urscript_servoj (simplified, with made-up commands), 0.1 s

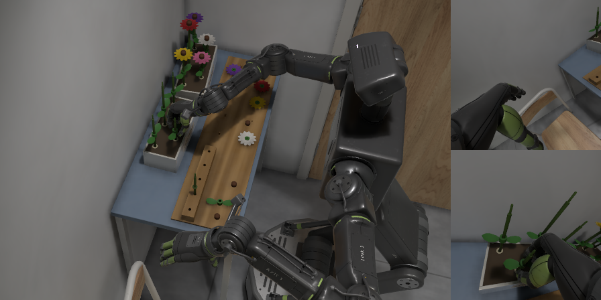R joints 68 24 -75 92 30 -85 99, 589 -68 886, 16 21 -96, 87 -49 4, 16, tips 15 25 125, 15 69 126, 6 43 74, -10 39 65, -21 39 59. L joints 54 104 -38 116 93 -67 19, 382 448 1071, 0 0 -100, -100 0 0, 96, tips 15 12 123, 21 -106 124, 4 -106 125, -13 -107 122, -28 -104 102. Torso joints 396. Base. Camera 221 992 2254, 11 -60 -80, -97 -25 5
right: servoj([1.1812, 0.4136, -1.3141, 1.6099, 0.5158, -1.4844, 1.7267])
right: rq_move(212)
right: set_thumb([0.015, 0.025, 0.125])
right: set_index([0.015, 0.069, 0.126])
right: set_middle([0.006, 0.043, 0.074])
right: set_ring([-0.010, 0.039, 0.065])
right: set_little([-0.021, 0.039, 0.059])
left: servoj([0.9475, 1.8087, -0.6596, 2.0286, 1.6311, -1.1616, 0.3334])
left: rq_move(0)
left: set_thumb([0.015, 0.012, 0.123])
left: set_index([0.021, -0.106, 0.124])
left: set_middle([0.004, -0.106, 0.125])
left: set_ring([-0.013, -0.107, 0.122])
left: set_little([-0.028, -0.104, 0.102])
set_torso([0.396])
set_base([0.000, 0.000, 0.0000])

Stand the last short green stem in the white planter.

right: servoj([1.1836, 0.4134, -1.3122, 1.6127, 0.5181, -1.4889, 1.7260])
right: rq_move(213)
right: set_thumb([0.016, 0.025, 0.125])
right: set_index([0.016, 0.069, 0.126])
right: set_middle([0.007, 0.044, 0.074])
right: set_ring([-0.010, 0.041, 0.066])
right: set_little([-0.022, 0.039, 0.059])
set_base([0.000, 0.000, 0.0001])
